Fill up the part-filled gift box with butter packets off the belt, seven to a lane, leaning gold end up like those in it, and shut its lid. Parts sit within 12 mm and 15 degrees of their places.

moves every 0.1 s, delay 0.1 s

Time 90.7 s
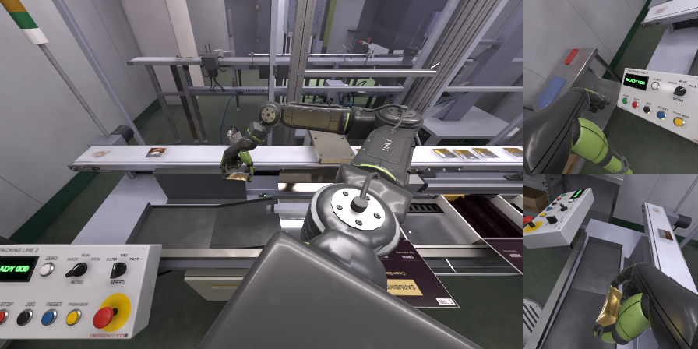C545 R481601352500593463402508520044t515507624i515589625m506543569r490541561l479540555e573553343 L376566240500600500583500444096t515512623i521394624m504394625r487393622l472396602e388555160 E444545

B443459500
B441458500
B441457500
B441458500
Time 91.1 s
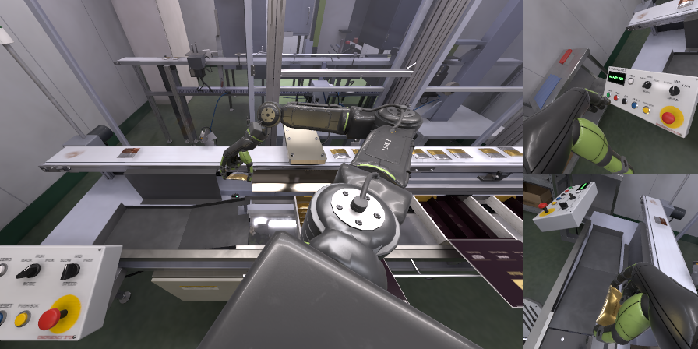C545 R481601352500593463402508520044t515507624i515589625m506543569r490541561l479540555e572553343 L376566240500600500583499444096t515512623i521394624m504394625r487393622l472396602e388555160 E444545

B442458500
B443459500
B444460500
B446462501
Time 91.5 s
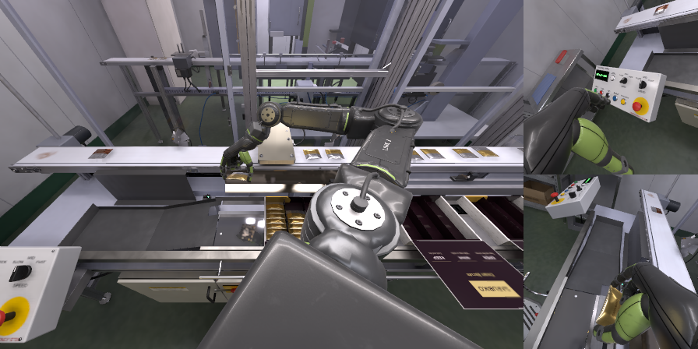C545 R481601352500593463402508520044t515507624i515589625m506543569r490541561l479540555e576553343 L376566240500600500583500444096t515512623i521394624m504394625r487393622l472396602e391555161 E444545

B450464501
B453466500
B457469500
B461472500
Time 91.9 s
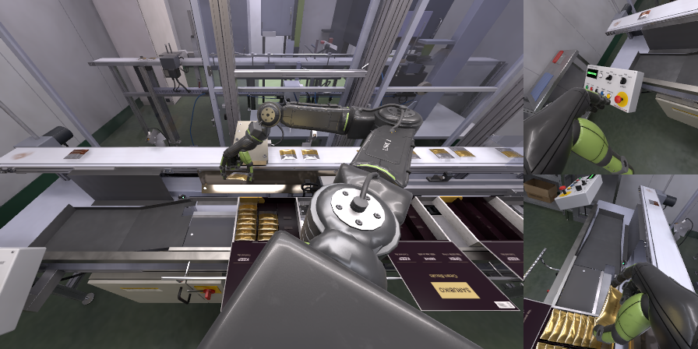C545 R481601352499593463402507520044t515507624i515589625m506543569r490541561l479540555e572553343 L375566240500600500583500444096t515512623i521394624m504394625r487393622l472396602e388555160 E444545

B466475500
B471479500
B476483500
B480486500
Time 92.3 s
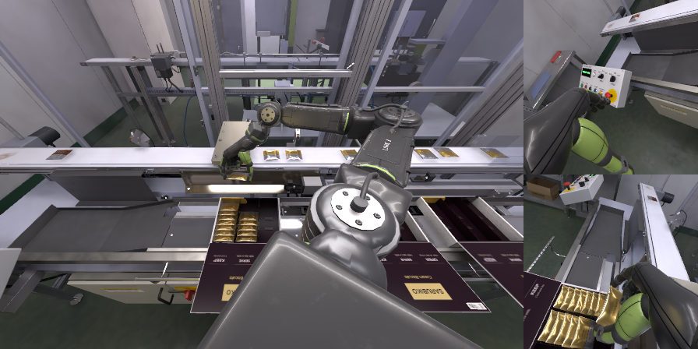C545 R481601352499593463402507520044t515507624i515589625m506543569r490541561l479540555e573553343 L375566240500600500583500444096t515512623i521394624m504394625r487393622l472396602e389555160 E444545

B486490500
B492494500
hold
hold
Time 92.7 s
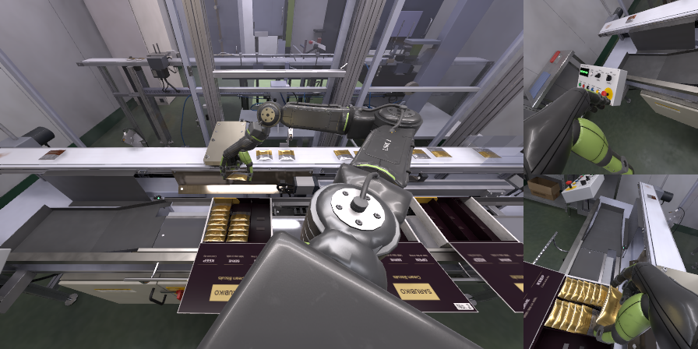C545 R481601352499593463402507520044t515507624i515589625m506543569r490541561l479540555e575553343 L375566240500600500583500444096t515512623i521394624m504394625r487393622l472396602e390555160 E444545

hold
hold
hold
hold
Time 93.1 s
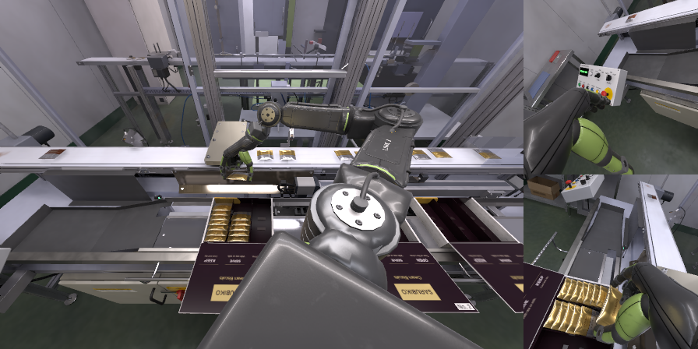C545 R481601352500593463402508520044t515507624i515589625m506543569r490541561l479540555e576553343 L376566240500600500583499444096t515512623i521394624m504394625r487393622l472396602e392555161 E444545

hold
hold
R500511500499498501500
R500524501497495502500
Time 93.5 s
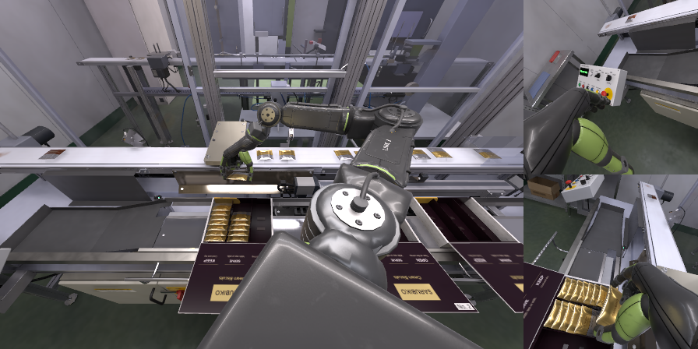C545 R481602352499593463402507520044t515507624i515589625m506543569r490541561l479540555e576553343 L376566240500600500583500444096t515512623i521394624m504394625r487393622l472396602e392555161 E444545

R500538502495492503500
R500549501492491504500
R500554497485492505500
R500553494479493505500
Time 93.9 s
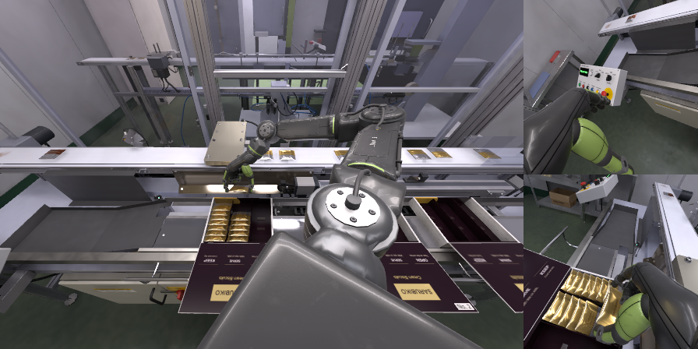C545 R481620352500588453400504508044t515507624i515589625m506543569r490541561l479540555e571553347 L376566240500600500583500444096t515512623i521394624m504394625r487393622l472396602e391555161 E444545

R501543493479495504500
R500529493483497504500
R500514495491499503500
hold
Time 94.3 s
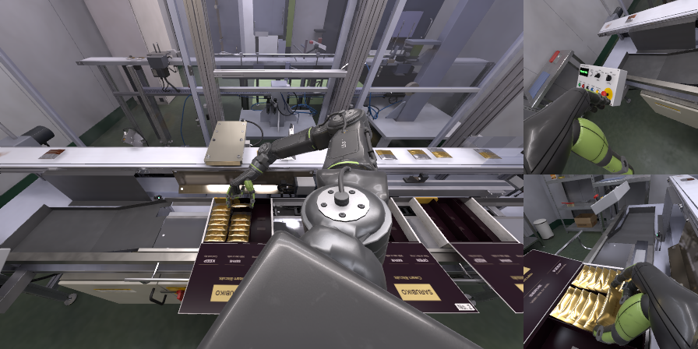C545 R481636349499571430400499501044t515507624i515589625m506543569r490541561l479540555e558559354 L376566240500600500583500444096t515512623i521394624m504394625r487393622l472396602e392555160 E444545

hold
hold
hold
hold
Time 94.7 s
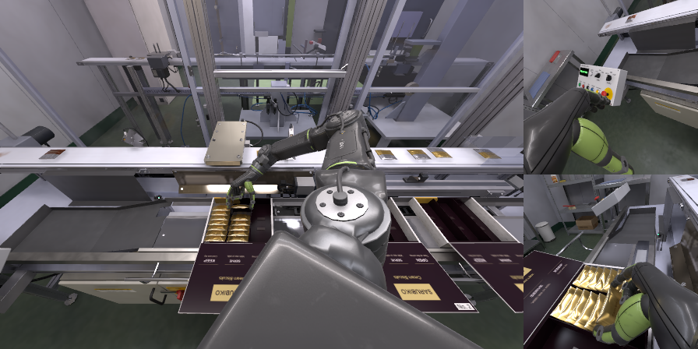C545 R481636349498571430400498501044t515507624i515589625m506543569r490541561l479540555e556560354 L376566240500600500583500444096t515512623i521394624m504394625r487393622l472396602e392555160 E444545

R501503501500500499500
R501507501500501499500
R501509500
R501509499
